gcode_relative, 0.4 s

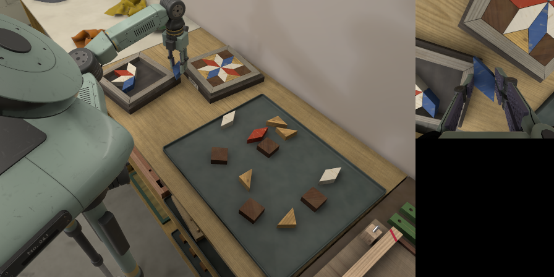R 775 172 105, 0 0 -100, 13 -99 0, 38. Base. Camera -35 -512 882, 54 36 -76, 55 -83 -1

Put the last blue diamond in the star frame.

G91 G1 X-18.4 Y95.8 Z-1.2 A0.0 B0.2 C-9.5 S0.9
